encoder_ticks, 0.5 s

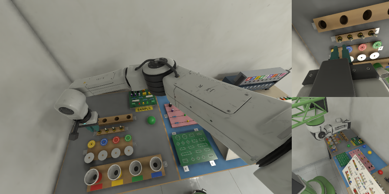R joints 10 77 -102 64 -97 74 -99, 840 252 89, 0 0 -100, -41 -91 0, 15. Torso joints 539. Base. Camera 506 153 616, 53 -35 -77, -55 -83 0
2160,2925,887,2778,950,2889,920,15,539,0,0,2048

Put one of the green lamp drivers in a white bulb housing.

2155,2917,886,2750,948,2879,898,15,539,0,0,2048
